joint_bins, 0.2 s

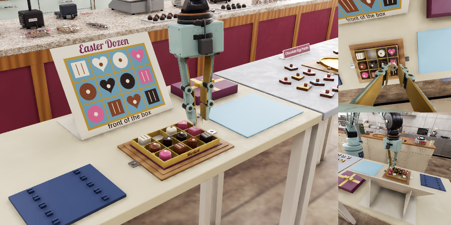R joints 28 47 76 5 60 75, 849 -399 89, 0 9 -100, -96 26 2, 26. Torso joints 41. Base. Camera 1464 247 503, -56 -71 -42, -78 62 0

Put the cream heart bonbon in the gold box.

127 131 121 125 127 183 38 128 128 128 128
